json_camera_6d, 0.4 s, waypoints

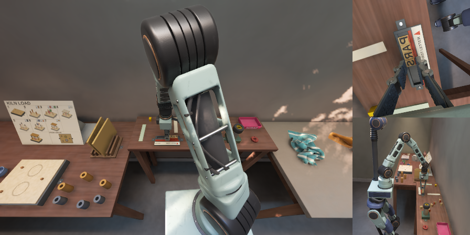R -54 114 732, 0 68 73, -1 73 -68, 24. Base. Camera 659, 0 -68 -73
{"arm": {"position": [-0.054, 0.114, 0.732], "rotation": [1.000, 0.008, -0.001, -0.006, 0.731, -0.682], "gripper": 0.024}, "base": [0.000, 0.000, 0.000]}

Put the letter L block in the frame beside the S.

{"arm": {"position": [-0.054, 0.112, 0.729], "rotation": [1.000, 0.008, -0.001, -0.006, 0.731, -0.682], "gripper": 0.034}, "base": [0.000, 0.000, 0.000]}
